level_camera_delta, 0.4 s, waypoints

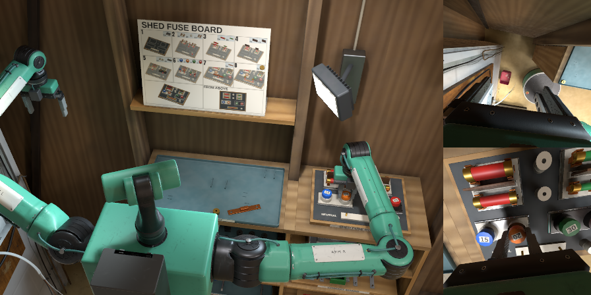R 417 1326 1130, 0 100 0, 99 0 -13, 33. L -606 1045 1276, 0 100 0, 99 0 -15, 110. Base. Camera 1387, -1 69 72, 100 2 0

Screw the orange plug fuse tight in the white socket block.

R499500501500561500490 L500500500500500500500 B500500500
